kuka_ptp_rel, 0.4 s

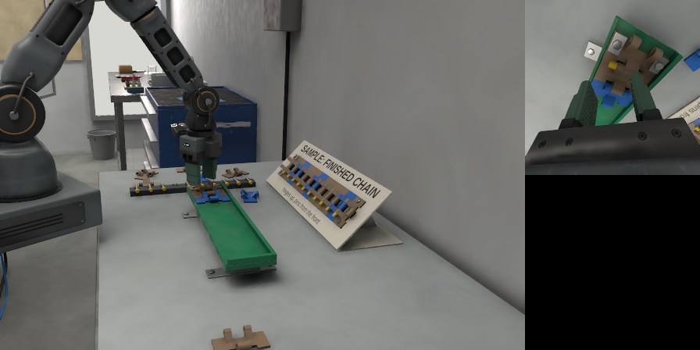R joints 18 28 118 0 35 65, 439 -120 101, -1 0 -100, 99 13 -1, 45. Torso joints 584. Base. Camera -300 -1019 459, 70 65 -29, 69 -72 2

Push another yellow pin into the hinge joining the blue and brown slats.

PTP_REL {A1 -7.43, A2 -1.59, A3 2.19, A4 -0.27, A5 -0.65, A6 -35.70}
GRIP(30.5)
